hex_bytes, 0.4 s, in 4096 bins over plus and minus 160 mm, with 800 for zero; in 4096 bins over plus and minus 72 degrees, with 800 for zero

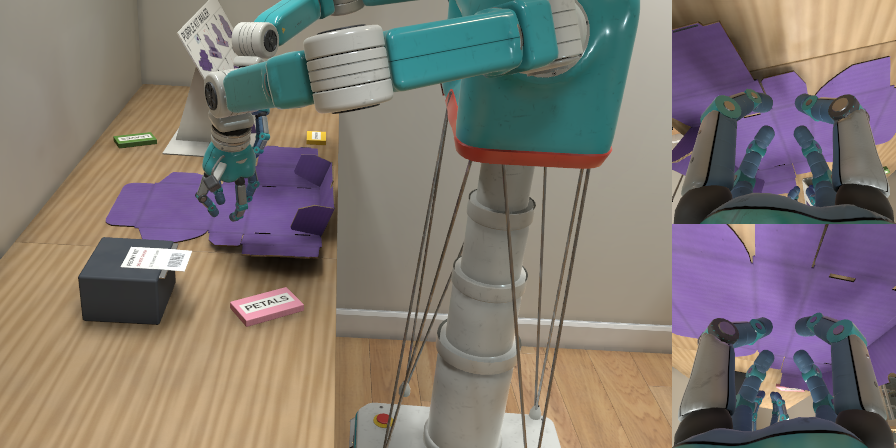R -146 550 1385, -6 93 -37, 83 -16 -54, 32, tips 0 -23 123, 23 0 123, 0 22 123, -23 0 123. L -147 551 1146, -7 97 22, -83 6 -56, 31, tips 0 23 124, 23 0 123, 0 -22 123, -23 0 123. Base. Camera 1433, 3 45 89, 100 -6 0

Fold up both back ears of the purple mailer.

77978683C79A7E38FABF48008008008008008008008008008008008007DA8BA81784A7FE70DBFC800800800800800800800800800800800800800800800
